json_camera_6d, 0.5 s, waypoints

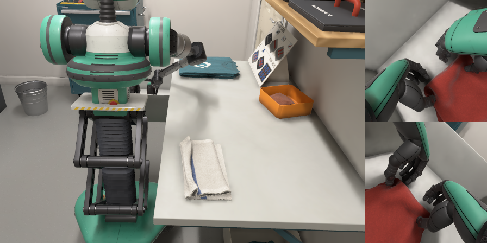R -201 -147 1979, -12 83 54, -24 -55 80, 41, tips 15 19 125, 21 74 126, 4 75 125, -13 75 122, -28 77 109. L -293 -155 1986, 6 98 17, -28 18 -94, 40, tips 15 -19 124, 21 -74 125, 4 -74 125, -12 -75 121, -28 -77 109. Base. Camera 1520, 2 -86 -51
{"right": {"position": [-0.201, -0.147, 1.979], "rotation": [-0.962, 0.037, -0.269, -0.244, -0.554, 0.796], "gripper": 0.041, "thumb": [0.015, 0.019, 0.125], "index": [0.021, 0.074, 0.126], "middle": [0.004, 0.075, 0.125], "ring": [-0.013, 0.075, 0.122], "little": [-0.028, 0.077, 0.109]}, "left": {"position": [-0.293, -0.155, 1.986], "rotation": [0.957, -0.013, -0.289, -0.282, 0.177, -0.943], "gripper": 0.040, "thumb": [0.015, -0.019, 0.124], "index": [0.021, -0.074, 0.125], "middle": [0.004, -0.074, 0.125], "ring": [-0.012, -0.075, 0.121], "little": [-0.028, -0.077, 0.109]}, "base": [0.000, 0.000, 0.000]}

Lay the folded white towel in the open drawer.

{"right": {"position": [-0.185, -0.307, 1.868], "rotation": [-0.950, 0.046, -0.309, -0.275, -0.589, 0.760], "gripper": 0.040, "thumb": [0.015, 0.019, 0.124], "index": [0.021, 0.074, 0.126], "middle": [0.004, 0.075, 0.125], "ring": [-0.013, 0.075, 0.122], "little": [-0.028, 0.076, 0.110]}, "left": {"position": [-0.303, -0.317, 1.875], "rotation": [0.944, 0.013, -0.330, -0.316, 0.328, -0.890], "gripper": 0.040, "thumb": [0.015, -0.019, 0.124], "index": [0.021, -0.075, 0.125], "middle": [0.004, -0.074, 0.125], "ring": [-0.013, -0.075, 0.121], "little": [-0.028, -0.077, 0.109]}, "base": [0.000, 0.000, 0.000]}
